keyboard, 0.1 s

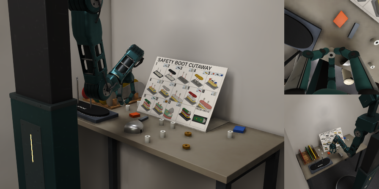R -86 499 1671, -3 100 1, 70 3 -71, 16, tips 0 -17 152, 14 8 152, -14 8 152. Base. Camera 662, 0 27 96, 100 0 0

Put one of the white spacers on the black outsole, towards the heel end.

> a15 r10 w20 q1 j1 x15 thumb 0 1 0 middle 1 -1 0
